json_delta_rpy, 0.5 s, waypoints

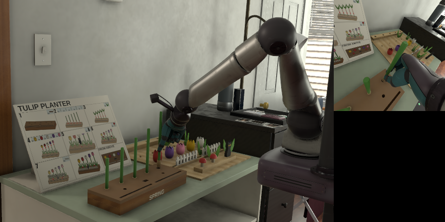R 501 178 124, 30 18 -94, 54 -84 1, 0, tips 16 36 124, 17 55 126, 7 45 62, -10 43 56, -22 42 51. Base. Camera -331 1245 495, 60 -78 -17, -79 -61 5

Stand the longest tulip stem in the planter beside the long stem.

{"arm": {"position": {"x": 1.9, "y": 0.6, "z": -6.3}, "thumb": {"thumb_x": 2.3, "thumb_y": 15.1, "thumb_z": -5.1}, "index": {"index_x": 2.2, "index_y": -15.7, "index_z": -6.1}, "middle": {"middle_x": 0.0, "middle_y": -0.4, "middle_z": 0.7}, "ring": {"ring_x": -0.1, "ring_y": 0.2, "ring_z": -0.1}, "little": {"little_x": 0.4, "little_y": 0.0, "little_z": -0.1}}, "base": {"forward": 0.0, "left": 0.1, "turn_left": 0.0}}
